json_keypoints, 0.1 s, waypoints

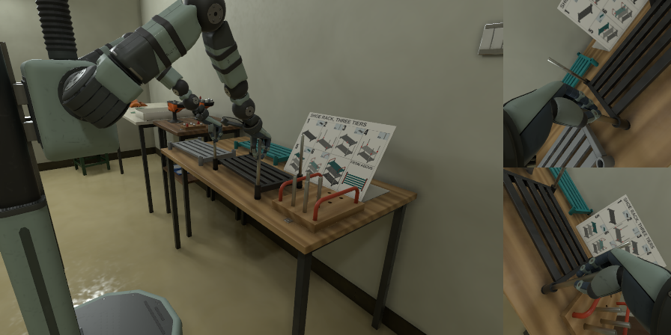R 553 -170 865, -1 0 -100, 98 18 -1, 5, tips 13 28 104, 20 44 105, 5 47 105, -8 36 47. L 606 192 846, 2 -2 -100, -98 17 -2, 0, tips 18 -31 105, 18 -40 103, 5 -45 104, -8 -36 47. Base. Camera -64 -868 1147, 61 72 -33, 77 -64 1
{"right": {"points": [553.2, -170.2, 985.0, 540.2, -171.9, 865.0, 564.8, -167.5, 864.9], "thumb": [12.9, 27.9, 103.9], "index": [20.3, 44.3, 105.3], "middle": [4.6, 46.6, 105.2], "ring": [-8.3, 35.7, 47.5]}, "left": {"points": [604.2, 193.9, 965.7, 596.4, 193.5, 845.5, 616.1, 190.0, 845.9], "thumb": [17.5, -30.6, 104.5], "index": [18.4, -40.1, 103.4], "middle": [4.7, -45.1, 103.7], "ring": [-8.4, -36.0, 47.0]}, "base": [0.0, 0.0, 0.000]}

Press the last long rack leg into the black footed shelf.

{"right": {"points": [554.7, -169.1, 985.6, 544.2, -170.5, 865.7, 563.9, -167.1, 865.6], "thumb": [12.4, 34.7, 102.0], "index": [19.4, 42.3, 104.2], "middle": [4.5, 40.8, 102.4], "ring": [-8.2, 34.9, 48.3]}, "left": {"points": [600.1, 195.6, 944.9, 590.4, 196.9, 824.8, 610.1, 193.5, 824.9], "thumb": [13.7, -41.9, 100.7], "index": [18.1, -39.1, 102.8], "middle": [4.6, -42.7, 103.3], "ring": [-8.4, -35.1, 47.8]}, "base": [-0.4, 0.4, 0.001]}
